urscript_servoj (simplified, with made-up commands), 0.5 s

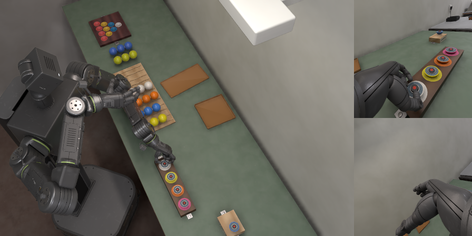R joints 119 29 -68 129 -116 62 -26, 346 112 585, 2 96 -28, 100 -3 -4, 81, tips 13 -10 103, 18 89 104, 3 90 105, -11 90 102, -24 88 86. L joints 8 33 -38 118 6 -63 81, 466 103 40, 16 -47 -87, -94 -34 1, 16, tips 14 -19 91, 14 -60 92, 5 -37 62, -8 -34 54, -18 -32 49. Torso joints 818. Base. Camera 844 -605 1729, -21 48 -85, 94 34 -3
right: servoj([2.0721, 0.5026, -1.1945, 2.2504, -2.0308, 1.0839, -0.4572])
right: rq_move(0)
right: set_thumb([0.013, -0.010, 0.103])
right: set_index([0.018, 0.089, 0.104])
right: set_middle([0.003, 0.090, 0.105])
right: set_ring([-0.011, 0.090, 0.102])
right: set_little([-0.024, 0.088, 0.086])
left: servoj([0.1407, 0.5829, -0.6677, 2.0607, 0.0971, -1.0909, 1.4153])
left: rq_move(204)
left: set_thumb([0.014, -0.019, 0.091])
left: set_index([0.014, -0.060, 0.092])
left: set_middle([0.005, -0.037, 0.062])
left: set_ring([-0.008, -0.034, 0.054])
left: set_little([-0.018, -0.032, 0.049])
set_torso([0.818])
set_base([0.000, 0.000, 0.0000])

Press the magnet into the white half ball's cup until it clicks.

left: servoj([0.1075, 0.5770, -0.6757, 2.1029, 0.0582, -1.1141, 1.4309])
left: set_index([0.014, -0.059, 0.092])
set_base([0.000, 0.000, 0.0002])
